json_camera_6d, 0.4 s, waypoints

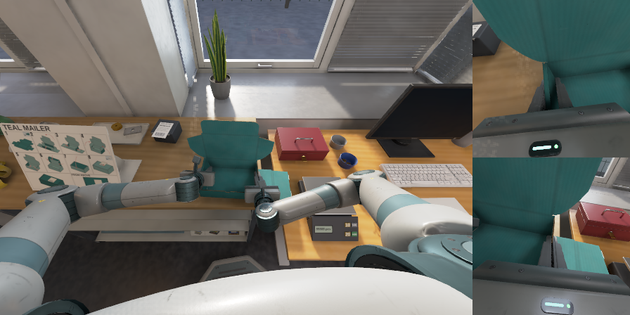R 96 80 759, -1 -42 91, 100 -1 1, 2. L -139 55 785, 7 -18 98, 100 5 -6, 22. Base. Head -9 52. Camera 681, 0 -61 -79
{"right": {"position": [0.096, 0.080, 0.759], "rotation": [-0.001, -0.906, -0.423, 1.000, -0.005, 0.008], "gripper": 0.002}, "left": {"position": [-0.139, 0.055, 0.785], "rotation": [0.037, -0.983, -0.182, 0.997, 0.049, -0.062], "gripper": 0.022}, "base": [0.000, 0.000, 0.000], "head": [-0.150, 0.907]}

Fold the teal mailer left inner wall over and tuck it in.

{"right": {"position": [0.096, 0.082, 0.761], "rotation": [-0.006, -0.908, -0.418, 1.000, -0.010, 0.008], "gripper": 0.000}, "left": {"position": [-0.142, 0.057, 0.787], "rotation": [0.052, -0.983, -0.177, 0.997, 0.062, -0.050], "gripper": 0.010}, "base": [0.000, 0.000, 0.000], "head": [-0.149, 0.906]}
